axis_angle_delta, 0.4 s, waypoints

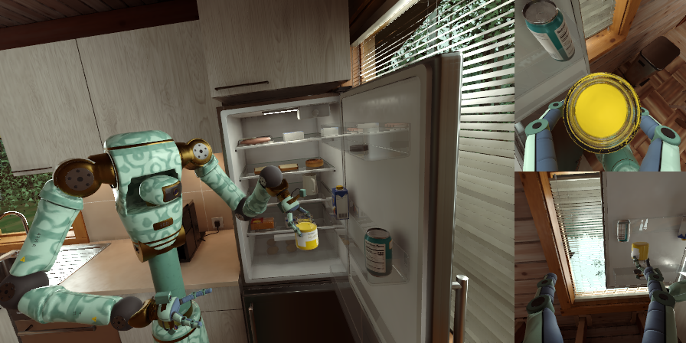R 340 -35 1279, 69 73 0, -73 69 0, 83, tips 0 -50 96, 0 49 97. L 409 259 1365, 61 5 -79, 9 -100 0, 51, tips 0 32 96, 0 -30 97. Camera 791 -221 1661, -74 64 -20, 67 73 -12

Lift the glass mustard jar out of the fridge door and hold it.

right position: 0.0 0.0 0.0; thumb: 0.0 0.0 0.0; index: 0.0 0.0 0.0
left position: -0.1 -10.9 -2.0; rotation: -0.01 0.00 -1.00 26.7; gripper: 3.7; thumb: 0.0 -3.4 -1.1; index: 0.0 4.5 -2.4
